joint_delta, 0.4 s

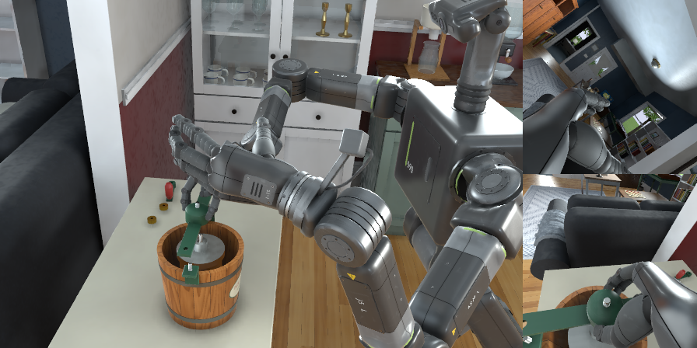R joints 93 30 -99 105 44 -79 132, 554 -75 288, 29 35 -89, 76 -65 0, 48, tips 15 14 124, 24 77 126, 6 77 125, -11 43 56, -22 42 51. L joints 52 37 13 101 84 -65 72, 504 303 679, 25 -96 16, -96 -27 -11, 96, tips 15 12 123, 21 -106 124, 4 -106 125, -13 -107 122, -28 -104 102. Torso joints 337. Base. Camera 517 924 964, -9 -86 -50, -100 9 4

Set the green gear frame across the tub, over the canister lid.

R481487493503480495520485t503525495i498487498m500488497r500500500l500500500 L500500500501500500500500 B500500500
